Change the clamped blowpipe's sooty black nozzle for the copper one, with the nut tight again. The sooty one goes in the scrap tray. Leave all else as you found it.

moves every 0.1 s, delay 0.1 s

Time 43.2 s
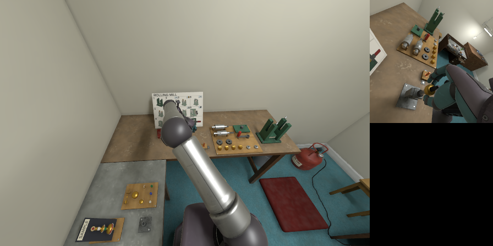C545 R508660391500600501595501468027t515525624i524567625m506568626r490540566l478539560e496577315

R501500497499526500500t500503500i500495500m500499499
Rt500503500i500495500
Rt500504500i500499500
Rt500502499i499498499m500497499
Rt501508498i499496498m500494499r500500498l501500498
Rt501513497i499492498m500492498r500500497
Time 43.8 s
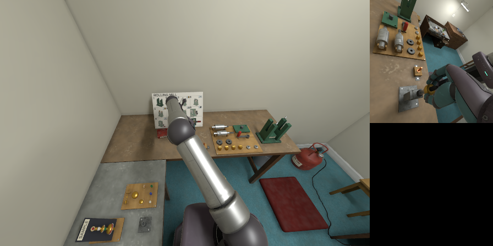C545 R508661391500600500585500447023t515528624i524564625m507567625r490540566l479539559e498582320

R500499499500491500500l501500497
R500498499500480500500t501512497r500500497
R500497499500463500500t500508498i499496499m499495499r500500497l501500498
R500497498500448500500i499495498m499494498l500500498
R500497498500437500500t500510497i499494498r500500497l500500498
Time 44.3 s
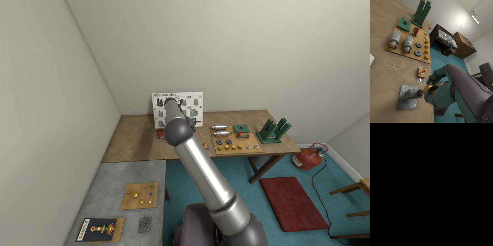C545 R508660391500600500598500479021t516528624i524563625m506566626r490540561l479539555e495575313

R500496497500432500500t500511497m500493498l500500498
R500496497501431500500t500512497r500501497l500501498
R500497497501431500500l500501498
R501497497501431500500t499512497l500501498
R501497497501431500500r500501498
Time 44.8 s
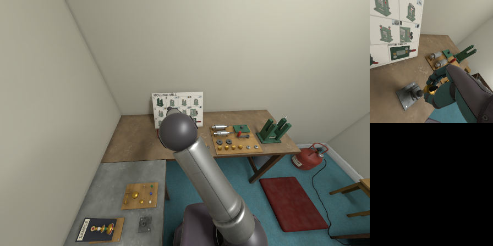C545 R507660391500600499572501569020t516528624i524563625m506565626r490541558l479540552e500556299

R501497496501435500500
R502498496501441500500
R502498497500447500500t498511496m500494497r499502499l500501499
R502498497500452500500e583489521
R503497498500457501500
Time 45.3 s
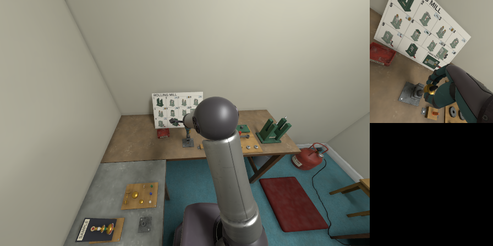C545 R507661390501600499497501600020t516529624i524563625m506566625r490543556l478542551e525546302

R503497498501460501500t497510497m500492497e591507521
R503497499501460501500e595519521
R503498499500457501500e598533522
R503497499500454501500t500509498
R503496500500448502500
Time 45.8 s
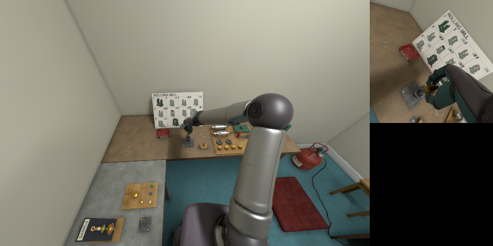C545 R507661389502600499440502580020t513529623i524562625m506567625r490543556l478542551e563554311

R504496500500442502500
R505496501500436502500t502511497
R505496501500433502500
R504498501500431502500
R503499501499431501500
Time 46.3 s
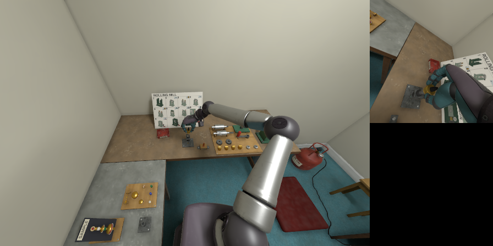C545 R507660390501600501400501503020t514528624i524562625m506566625r490543556l478542551e584585323

R502500500499436501500
R501499499499446501500
R502499499499462501500
R502499499499479500500
hold
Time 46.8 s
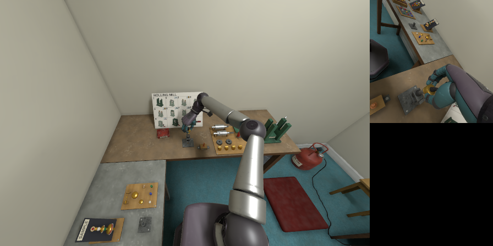C546 R508660390499600500422500438020t514528624i524562625m506566625r490543556l478542551e570597333

Rt501507499i499498500m500495498
hold
hold
Ri499497499
R501495499
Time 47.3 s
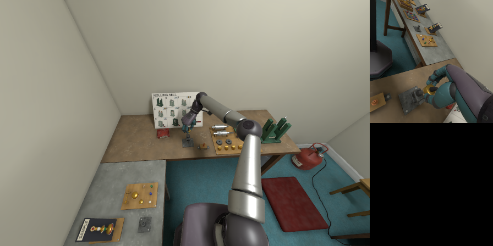C545 R508660390500600500423500436021t515528624i524563625m506566625r490543556l478542551e569598334

R501489499
R501479499
R500469498
R496466497501502500500
R488470495500506500500
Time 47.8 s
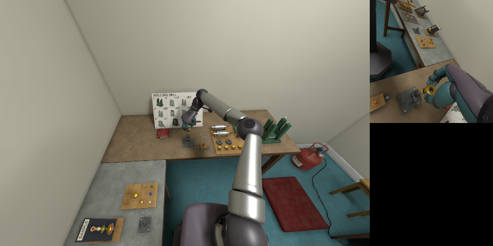C545 R508651390500600500423500437021t515528624i524562625m506566625r490543556l478542551e568593333

R475484492500515500500t500510497m500494498e505489495
R460500489500527500500t500511497i499496499
R449516487500539500500t501512497i499495499m500493498
R444528485500548500500
R446538485501555501500
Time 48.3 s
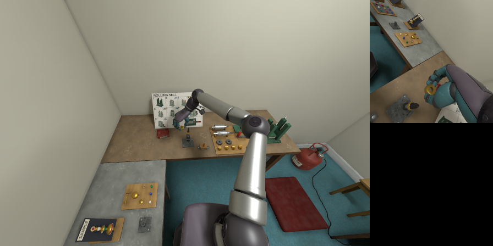C545 R492652387501600500404501471020t515528624i523562625m506566625r490543556l478542551e571587330

R453548486501559501500
R464556489501559501500
R475560492501556501500
R485561494501552501500
R493561496501546501500
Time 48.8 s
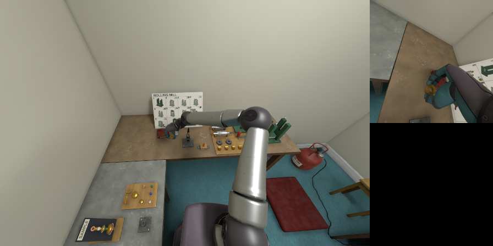C545 R476675382501600498413502550020t515528624i523562626m506566625r490543556l478542551e557571326

R499558499502539501500
R502549501502528500500
R503539502502518500500
R503526501
R502517500
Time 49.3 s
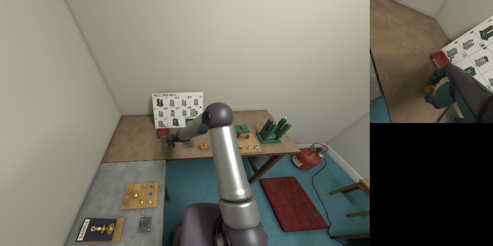C545 R476695382500600499439501579020t515528624i523562626m506566625r490543556l478542551e527570325

R501508500t500507498i499497499m500495498
hold
hold
Rt500508498i500498499
hold
hold
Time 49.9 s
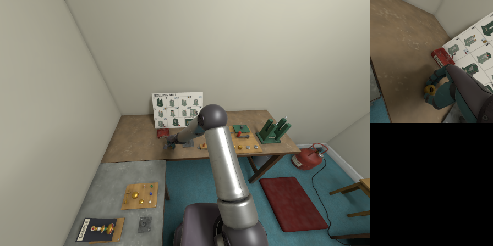C545 R476698383500600500440500580021t514528624i523562625m506566625r490543556l478542551e525571326

Rt500504499i500499500m500497499
Rt500499500i499500500m500499500
Rt500498500i500502500m500502500
Rt500496500i500504500m500504500
Rt500494500i500510500m500507500r500499502l500499501
Ri500508500m500505500r501497503l501497503
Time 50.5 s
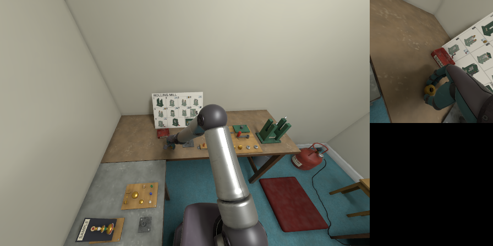C545 R476698383500600500440500580027t514524624i524565625m506569625r490543556l478542551e525571326

Rt501498500r500499505l501498505
Rr500499504
R501493499t501506500i500496500m500495500r500499507l500500506
R501483499
R502467499501501500500i500496500m500495500
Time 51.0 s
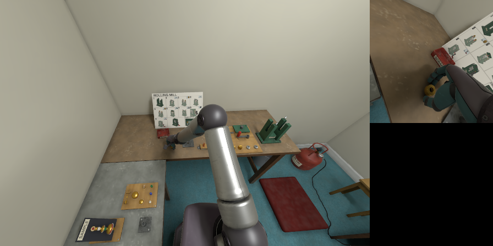C545 R476697383500600499440500580031t515524624i523570625m506570625r490540564l478539558e525570325

R505452499501502500500i500499500m500499500
R511442501500503500500t500505499i500497500m500497499r500501499l501500499
R518437503500504500500t500501500i500499500m500499500r500501500l501500500
R527439506500504500500t500505499i500497499m500496499r500500499l500500499
R534442507500505500500t499500500i500499500m500499500r500500501l500500501
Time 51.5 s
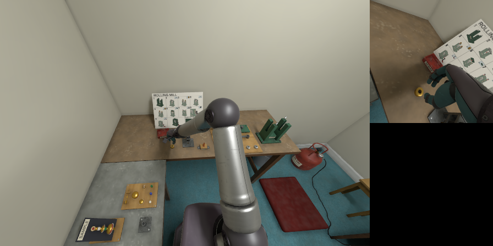C545 R480676384500600500443500582022t515529624i523566625m506566625r490541565l479539559e533556315

R540446508500505500500t500498500i500500501m500501500
R544449509499505500500t500497501i500501501
R547453509499505500500t500498501
R547458510500504500500e542489480
R542469508500503500500
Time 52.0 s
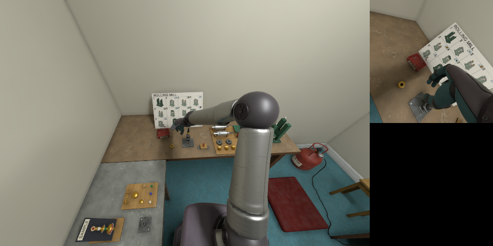C545 R497655387500600500449500586024t515527624i523566626m506566625r490540566l479539560e550547305

R534484507500502500500
R523503504500502500500
R512520502
R505527500
R501524499
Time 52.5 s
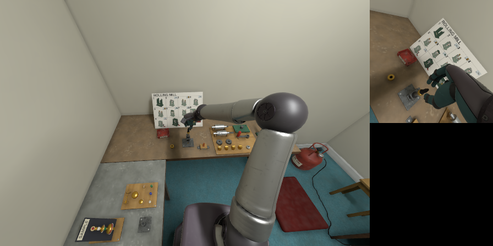C545 R508653390500600500451500587024t515527625i523566626m506566625r490540566l479539560e556548305

R501515499
hold
hold
hold
hold
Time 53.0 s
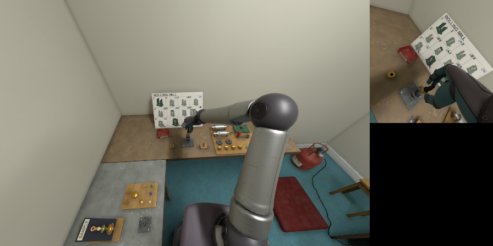C545 R508658390500600500451500587024t515527625i523566626m506566625r490540566l479539560e556549307

R500500498t500504499i500498499
Rt500507498i500496499m500498499r500500498l500500498
Rt500505500i500495500m500496500r499500500l500500499
R501499498l501500500
Rt500501501i500496500m500497501r500500501l500500501
Rt500503500i500495500m500496500
Rt500504500i500495500m500496500
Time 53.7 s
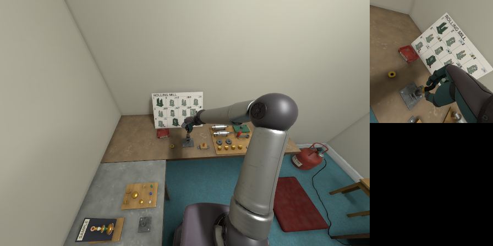C545 R508658390500600500451500587013t515533624i524560625m506562625r490540566l479539559e555549307

Rt500504500m500495500
Rt500501500i500499500m501500500
Rt500504499i500498499m500499499r500500499l501500499
Rr500500497l501500497
Rt500504499i499497499m500497499
